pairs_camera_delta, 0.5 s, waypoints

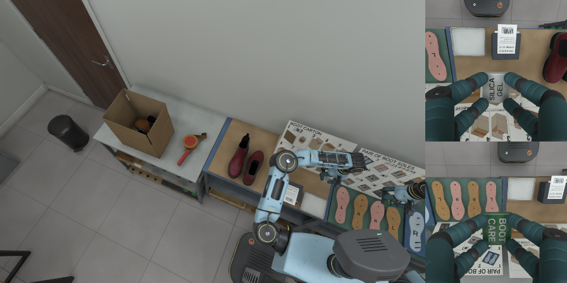R 776 255 977, 0 45 89, -92 -35 17, 21, tips 18 -17 131, 19 20 131, -19 20 132, -19 -18 131. L 572 179 1117, -8 42 91, -91 -39 10, 18, tips 19 17 131, 19 -17 131, -19 -17 131, -19 17 131. Base. Camera 1482, 0 -45 -89

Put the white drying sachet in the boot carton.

R: position x=+1 y=+0 z=+0 grip=-15 thumb thumb_x=+0 thumb_y=+8 thumb_z=-3 index index_x=+0 index_y=-13 index_z=-5 middle middle_x=+0 middle_y=-13 middle_z=-5 ring ring_x=+0 ring_y=+11 ring_z=-4 | L: position x=+0 y=+0 z=+1 grip=-15 thumb thumb_x=+0 thumb_y=-7 thumb_z=-2 index index_x=+0 index_y=+10 index_z=-4 middle middle_x=+0 middle_y=+10 middle_z=-3 ring ring_x=+0 ring_y=-10 ring_z=-3 | base forward=-6 left=+124 turn_left=+0.1
